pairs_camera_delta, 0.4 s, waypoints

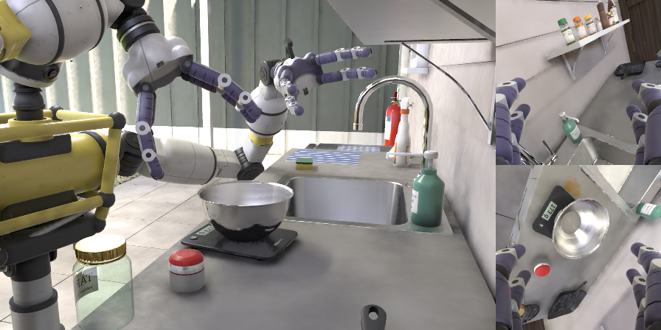R -91 -53 933, 53 85 1, 84 -52 15, 202, tips 30 -117 234, 29 117 235, -29 116 235, -29 -116 235. L 219 -221 1179, 38 25 -89, -86 46 -24, 202, tips 29 117 235, 29 -117 234, -29 -117 234, -29 117 234. Camera 372, -1 -98 -20

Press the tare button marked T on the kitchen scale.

R: position x=-16 y=-23 z=-6 rotation rx=-0.1 ry=+0.4 rz=+0.3 thumb thumb_x=+0 thumb_y=+0 thumb_z=+0 index index_x=+0 index_y=+0 index_z=+0 middle middle_x=+0 middle_y=-1 middle_z=+1 ring ring_x=+0 ring_y=+0 ring_z=+0 | L: position x=+0 y=-1 z=+0 rotation rx=+0.0 ry=-0.1 rz=+0.0
